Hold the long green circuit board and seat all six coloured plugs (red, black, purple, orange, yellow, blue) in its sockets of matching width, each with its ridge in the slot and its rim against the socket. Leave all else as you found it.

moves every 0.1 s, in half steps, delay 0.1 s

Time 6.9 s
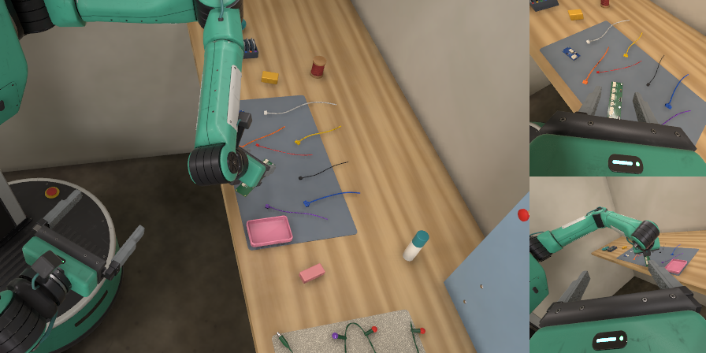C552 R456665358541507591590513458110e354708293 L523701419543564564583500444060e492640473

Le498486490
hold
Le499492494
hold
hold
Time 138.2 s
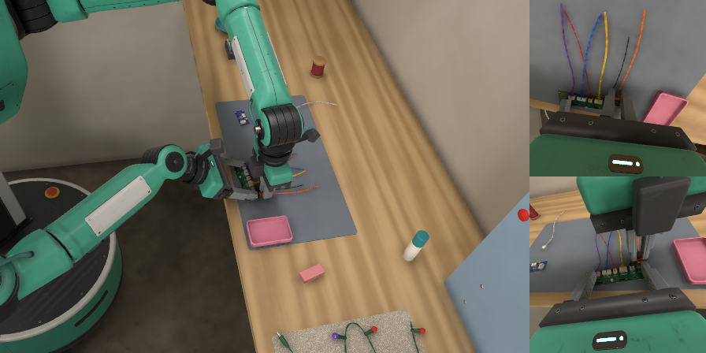C552 R515712415579553529535500406085e412679327 L527712406500600500535500406011e490633488

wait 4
L498500498
hold
hold
hold
L496498501500500500490e499494496
L494498499
L493498497
L494500499
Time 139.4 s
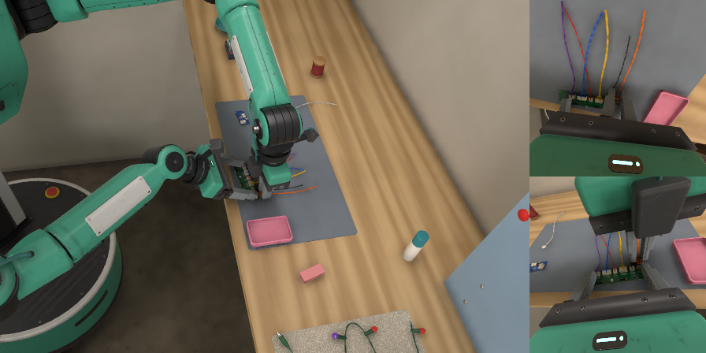C552 R515712415579553529535500406085e412679327 L526712406500600500535500406011e490632488

L496500499
L498500498500500500510
L498500498500500500504
hold
hold
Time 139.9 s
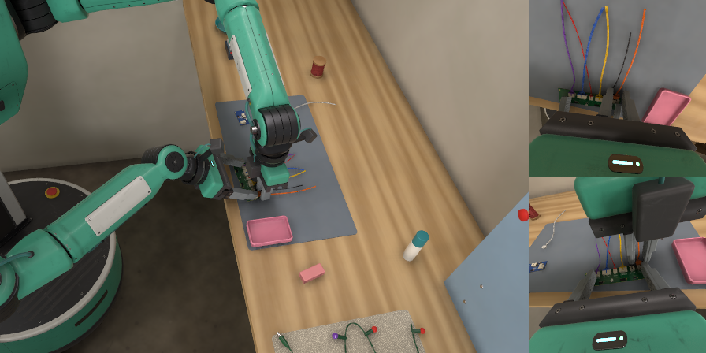C552 R515712415579553529535500406085e412679327 L526713406500600500535500406015e490632488

hold
hold
hold
hold
hold
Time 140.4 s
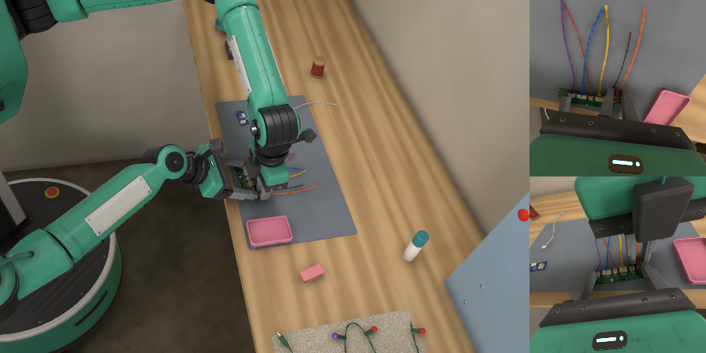C552 R515712415579553529535500406085e412679327 L526713406500600500535500406015e490632488

L500496500
L500492500500500500507
L504490501
L509492504
L507496503
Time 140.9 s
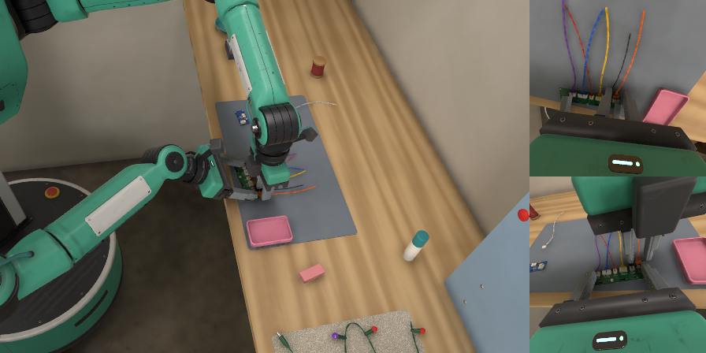C552 R515712415579553529535500406085e412679327 L527711406500600500535500406022e490632488

hold
hold
hold
L500498500
hold
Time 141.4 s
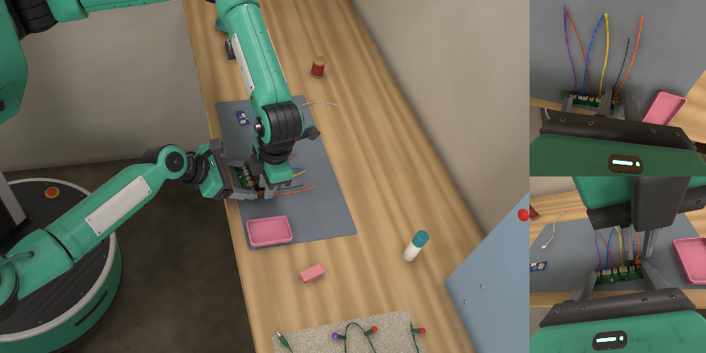C552 R515712415579553529535500406085e412679327 L527711407500600500535500406022e490632488

hold
hold
L494500501500492500495
L492504502500484500500
L494508501500488500500
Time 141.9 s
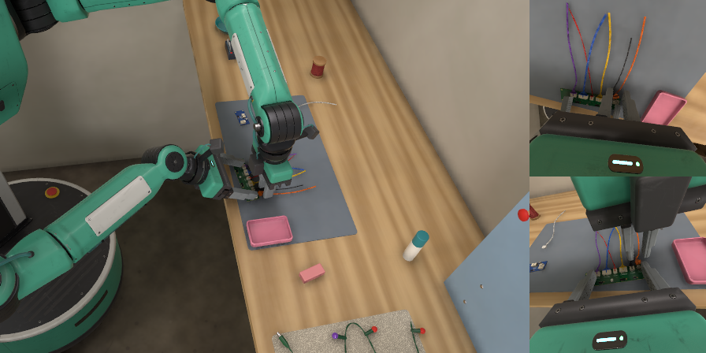C552 R515712415579553529535500406085e412679327 L527711407500600500541500409017e490632488

L496508499500494500500
L498506498
hold
hold
L498500500500498500494
